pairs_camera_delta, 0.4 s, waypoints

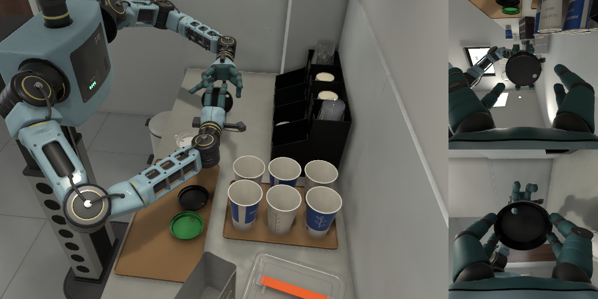R -19 -139 1086, 12 -64 76, 0 76 65, 80, tips 20 -48 131, 19 48 132, -19 49 132, -19 -49 131. L -13 -185 1151, -9 75 -66, 99 3 -10, 112, tips 18 56 131, 19 -92 115, -19 -40 131, -19 63 131. Base. Camera 855, 0 -74 -67

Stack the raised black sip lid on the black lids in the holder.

R: position x=+2 y=-3 z=+0 rotation rx=+1.7 ry=+0.5 rz=+0.6 grip=-14 thumb thumb_x=-1 thumb_y=+5 thumb_z=+1 index index_x=-1 index_y=-8 index_z=+1 middle middle_x=-1 middle_y=-10 middle_z=+1 ring ring_x=-1 ring_y=+8 ring_z=+0 | L: position x=-18 y=+31 z=-39 rotation rx=-6.4 ry=-0.9 rz=+3.4 thumb thumb_x=+0 thumb_y=+1 thumb_z=+0 index index_x=+0 index_y=+0 index_z=+0 middle middle_x=+0 middle_y=+0 middle_z=+0 ring ring_x=+0 ring_y=+0 ring_z=+0 | base forward=+0 left=+0 turn_left=+0.0
